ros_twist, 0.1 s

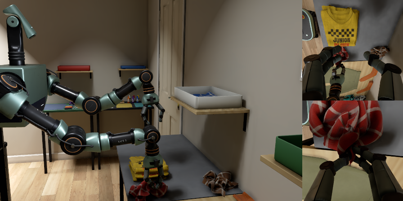R 648 -141 832, 8 2 -100, 95 29 8, 0, tips 0 -6 146, 12 7 146, -12 4 147. L 673 122 1056, 17 -7 -98, 98 11 16, 50, tips 0 34 145, 12 -33 147, -12 -33 146. Base. Camera 515 -1234 1413, 10 98 -18, 99 -10 1

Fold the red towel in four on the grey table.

right_twist: {linear: {x: 0.015, y: 0.017, z: 0.160}, angular: {x: 0.00, y: 0.00, z: 0.00}}
right_gripper: {position: 0.000}
right_thumb: {thumb_x: 0.000, thumb_y: 0.000, thumb_z: 0.000}
right_index: {index_x: 0.000, index_y: 0.000, index_z: 0.000}
right_middle: {middle_x: 0.000, middle_y: 0.000, middle_z: 0.000}
left_twist: {linear: {x: 0.000, y: 0.000, z: 0.000}, angular: {x: 0.00, y: 0.00, z: 0.00}}
left_gripper: {position: 0.050}
left_thumb: {thumb_x: 0.000, thumb_y: 0.000, thumb_z: 0.000}
left_index: {index_x: 0.000, index_y: 0.000, index_z: 0.000}
left_middle: {middle_x: 0.000, middle_y: 0.000, middle_z: 0.000}
cmd_vel: {linear: {x: 0.000, y: 0.000}, angular: {z: 0.00}}
